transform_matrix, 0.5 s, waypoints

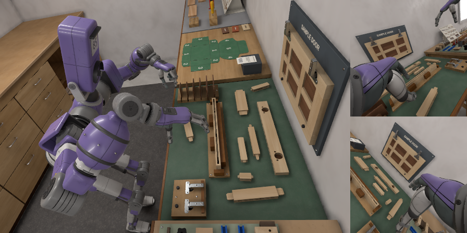R 535 -249 367, 19 2 -98, 93 31 18, 96, tips 15 -12 123, 21 106 124, 4 106 125, -13 107 122. L 416 207 238, 17 -40 -90, -88 35 -32, 26, tips 15 -18 124, 15 -75 125, 6 -43 74, -10 -40 66. Base. Camera 641 -752 908, -18 72 -67, 98 8 -19
right matrix: -0.307 0.933 0.186 0.535 0.951 0.309 0.019 -0.249 -0.040 0.183 -0.982 0.367; gripper: 0.096; thumb: 0.015 -0.012 0.123; index: 0.021 0.106 0.124; middle: 0.004 0.106 0.125; ring: -0.013 0.107 0.122
left matrix: -0.439 -0.882 0.171 0.416 -0.849 0.345 -0.400 0.207 0.293 -0.321 -0.901 0.238; gripper: 0.026; thumb: 0.015 -0.018 0.124; index: 0.015 -0.075 0.125; middle: 0.006 -0.043 0.074; ring: -0.010 -0.040 0.066
base: 0.000 0.000 0.000

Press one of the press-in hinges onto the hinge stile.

right matrix: -0.307 0.933 0.186 0.536 0.951 0.309 0.020 -0.249 -0.039 0.183 -0.982 0.367
left matrix: -0.778 -0.592 0.211 0.451 -0.621 0.672 -0.402 0.024 0.096 -0.444 -0.891 0.206; gripper: 0.024; thumb: 0.015 -0.019 0.124; index: 0.016 -0.074 0.125; middle: 0.006 -0.043 0.075; ring: -0.010 -0.041 0.066
